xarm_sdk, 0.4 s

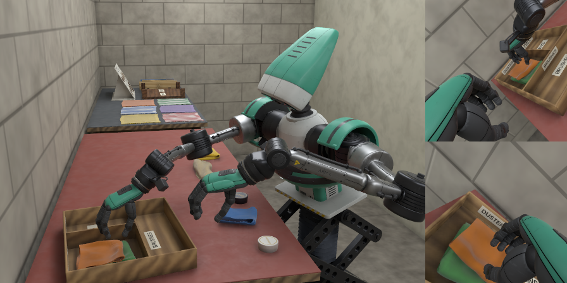R 733 17 84, 14 -2 -99, 98 -13 15, 30, tips 15 24 124, 21 69 125, 4 69 125, -13 70 122, -28 72 110. L 577 255 204, 21 -16 -96, -76 59 -26, 29, tips 15 -25 124, 21 -69 125, 4 -69 125, -12 -70 121, -28 -71 110. Base. Camera 1013 1043 641, -47 -84 -28, -87 49 0
right.set_servo_cartesian([732.5, 17.3, 83.8, 171.6, -0.2, 82.7])
right.set_gripper_position(264)
right.move_thumb(14.6, 24.4, 124.2)
right.move_index(20.9, 69.2, 125.4)
right.move_middle(3.8, 69.2, 125.0)
right.move_ring(-12.5, 69.9, 121.7)
right.move_little(-27.6, 71.8, 109.6)
left.set_servo_cartesian([577.0, 254.8, 204.2, -164.7, 0.1, -127.9])
left.set_gripper_position(261)
left.move_thumb(14.7, -24.6, 124.4)
left.move_index(20.9, -69.0, 125.3)
left.move_middle(4.1, -69.1, 125.5)
left.move_ring(-12.4, -69.9, 121.3)
left.move_little(-28.0, -71.3, 109.6)
base.move(0.0, 0.0, 0.0)

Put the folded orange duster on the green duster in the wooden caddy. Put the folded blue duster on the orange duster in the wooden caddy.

right.set_servo_cartesian([727.4, 18.2, 105.8, 171.7, -0.2, 82.7])
right.set_gripper_position(266)
right.move_thumb(14.7, 24.2, 124.2)
right.move_index(20.9, 69.3, 125.3)
right.move_middle(3.9, 69.3, 125.0)
right.move_little(-27.5, 72.0, 109.6)
left.set_gripper_position(263)
left.move_thumb(14.7, -25.1, 124.5)
left.move_index(20.9, -68.5, 125.2)
left.move_middle(4.1, -68.6, 125.3)
left.move_ring(-12.4, -70.0, 121.3)
left.move_little(-27.8, -71.2, 109.6)
